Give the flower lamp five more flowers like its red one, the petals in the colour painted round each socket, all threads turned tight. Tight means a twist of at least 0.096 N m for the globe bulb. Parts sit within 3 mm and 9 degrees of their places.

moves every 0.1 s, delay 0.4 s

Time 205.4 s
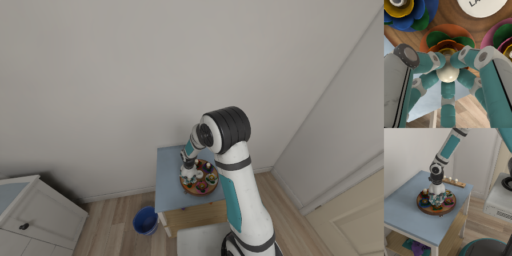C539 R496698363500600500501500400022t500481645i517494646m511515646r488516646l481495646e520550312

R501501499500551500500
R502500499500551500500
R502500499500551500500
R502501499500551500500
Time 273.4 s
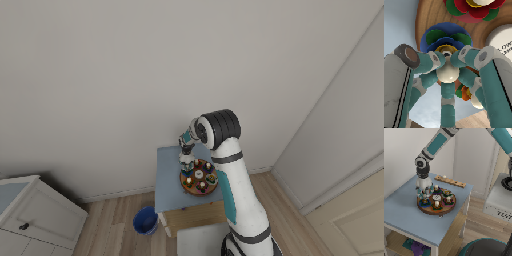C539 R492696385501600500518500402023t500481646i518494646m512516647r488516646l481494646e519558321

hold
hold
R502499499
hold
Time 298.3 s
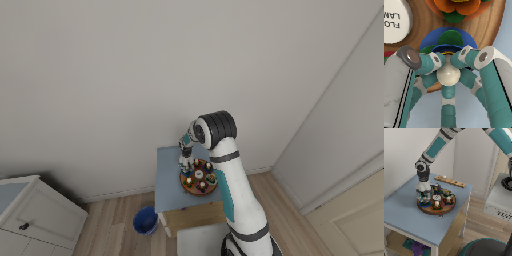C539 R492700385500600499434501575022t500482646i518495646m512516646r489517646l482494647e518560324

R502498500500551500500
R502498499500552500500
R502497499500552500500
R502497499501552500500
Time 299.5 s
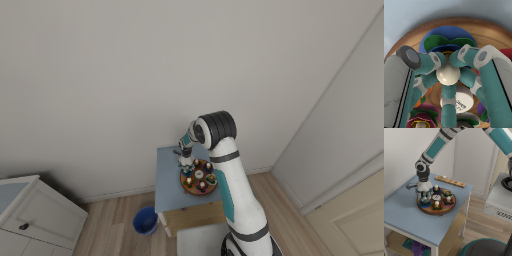C539 R492701385500600500600500490022t500482646i517492646m514514646r490517646l482496647e518560323

R502496500501532499500
R501496500500532500500r501491496l513495494
R501495500500523500500
Rt500510495i491507494m492495495l512495494
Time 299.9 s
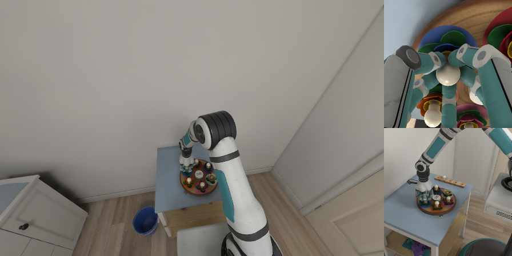C539 R492701385500600500580500440020t500481647i518493646m512514646r490515645l482497646e518560324

R501495500501502500500
hold
R501499499500500500500
hold
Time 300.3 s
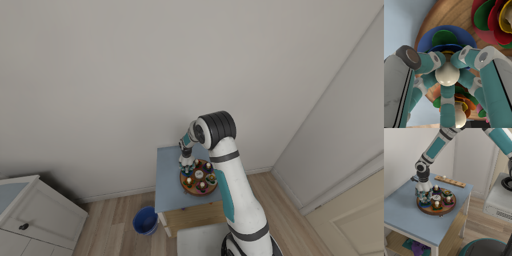C539 R492701384501600499558499418020t500481647i518495646m510514645r489514645l483495646e518561324

Ri491505495m493494495r502492496
hold
hold
Rt500505498i495502498m496497498r501496498l506499498
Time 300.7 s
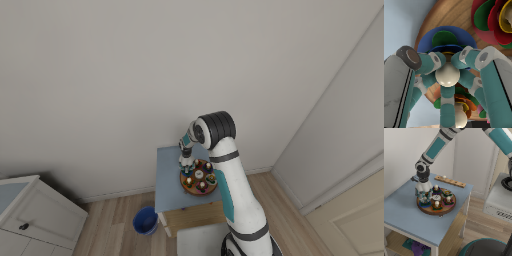C539 R492701385501600500558499418021t500481647i518495646m511515645r489514646l483493646e518561324

Rt500501500i500501500m499500500r500500501l500501500
Rt500499500i501500500m500501500r500501500l499500500
Rm500501500r499500500
Rt500499499i501500499r499500499l500499499
Rm501501499r499501499l499499499
Rt500495500i505499500m503504500r497504500l495498500
Rt500493500i506498501m504506501r497506501l493498501
Rl495499501
Rt500498500i502499501m502502501
R501494500
R501485500i500499500
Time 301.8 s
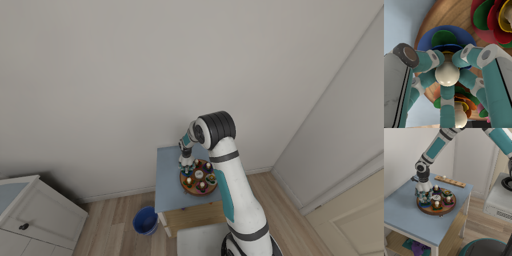C539 R492701385501600499557499418028t500477647i522494646m513518645r487517645l479492646e518561324

R504476500500498500500
R509470501500493500500m500501500
R519474504500483501500
R532486508500470501500
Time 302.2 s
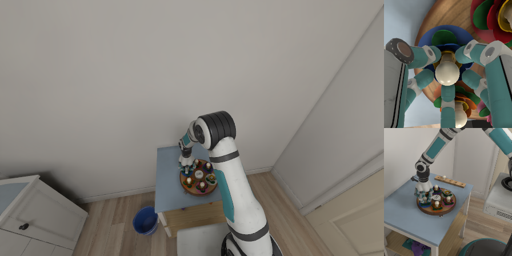C539 R492700385501600499557499418036t500473647i525492647m516521647r485521646l475492647e518559323

R541495509500461500500
R543498509500459500500
R542499509500458500500
R542499510500458500500
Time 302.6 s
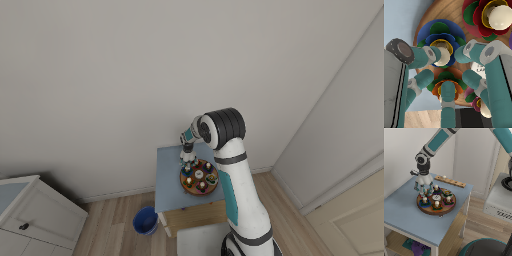C539 R498689387500600500572500431037t500473647i525492646m516522647r485521646l475492647e524554319

R542499510500459499500
R542499509501459499500
R542499509500458500500
R543499509500458500500
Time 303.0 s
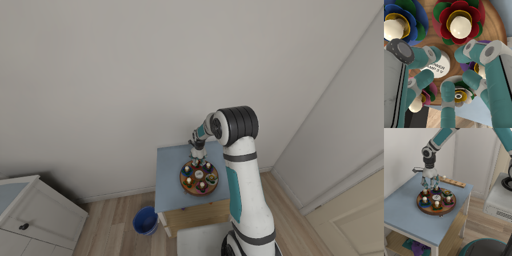C539 R517688391500600500599500487037t500473647i525492646m516522647r485521646l475492647e532554320

R542500510500458500500
R542499510500458500500
R542499509500459500500
R542499509500459500500
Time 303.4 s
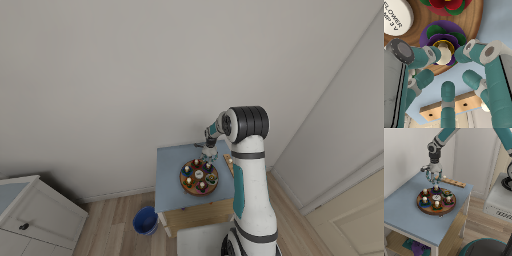C539 R535688395500600500587500549037t500473647i525492646m516522647r485521646l475492647e540555323

R542500510501458499500
R542504510501457499500
R542508510500457500500
R535512508500465500500
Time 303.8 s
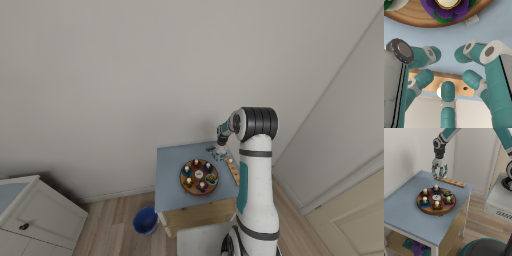C539 R554689399499600499542501591037t500473647i525492646m516522647r485521646l475492647e548557325

R525514505500476499500
R513510502500487499500
R504504500501495500500
hold
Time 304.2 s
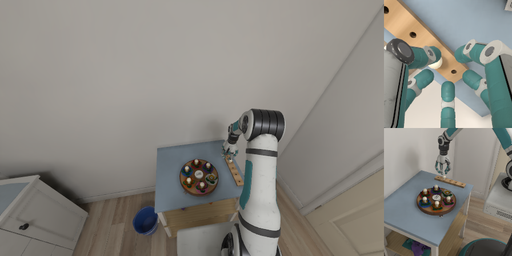C539 R572691404499600500479500598037t500473647i525492646m516522647r485521646l475492647e557563329

hold
hold
hold
R499499499
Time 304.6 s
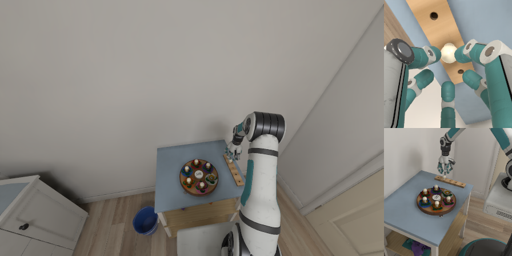C539 R577695405500600500462500593037t500473647i525492646m516522647r485521646l475492647e559565331

hold
hold
R499506499i501500500r499501500l499500500
R499513500
R499516500500500499500
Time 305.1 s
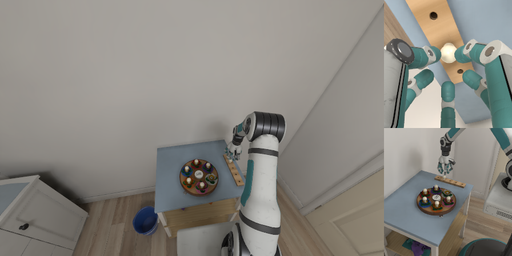C539 R577695405500600500463500593037t500473647i525492646m516522647r485521646l475492647e558565331

R500516500
R500515500500500500500
R500512499
R500508499
